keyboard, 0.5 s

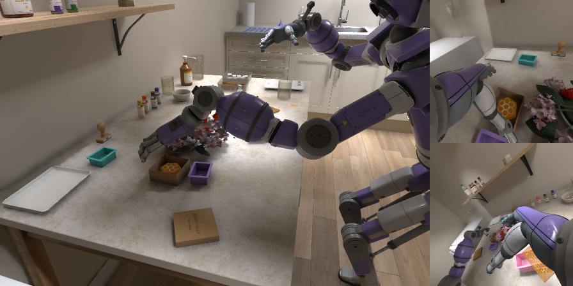R 230 183 1109, -23 34 -91, -96 4 26, 96, tips 15 -12 123, 21 106 124, 4 106 125, -13 107 122. L -150 435 781, -15 93 34, 91 0 42, 96, tips 15 36 107, 21 -130 107, 4 -130 109, -12 -130 105. Camera 526, -1 47 88, 100 2 0

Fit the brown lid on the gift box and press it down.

L> d20 r18 s42 i9 q10 j9 thumb 0 -4 5 index 0 4 4 middle 0 4 3 ring 0 5 3
